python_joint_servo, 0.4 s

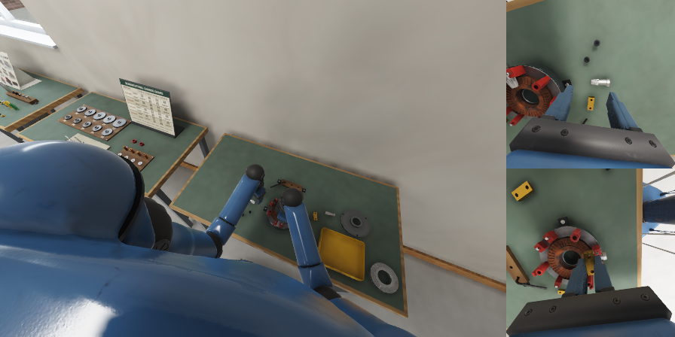R joints -35 5 100 0 -105 -53, 396 7 973, 0 0 -100, -100 3 0, 17. L joints -7 3 101 0 -104 -17, 448 174 964, 0 0 -100, 39 92 0, 62. Torso joints 844. Base. Camera 95 29 1759, 53 23 -82, 40 -92 0
right.servo_j([-0.612, 0.090, 1.743, 0.002, -1.829, -0.927])
right.gripper.move(0.017)
left.servo_j([-0.116, 0.044, 1.768, -0.003, -1.807, -0.290])
left.gripper.move(0.062)
torso.move(0.844)
base.move(0.000, 0.000, 0.000)

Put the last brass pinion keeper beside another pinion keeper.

right.servo_j([-0.387, 0.202, 1.609, -0.003, -1.809, -0.948])
right.gripper.move(0.000)
left.servo_j([-0.371, 0.011, 1.832, -0.001, -1.840, -0.682])
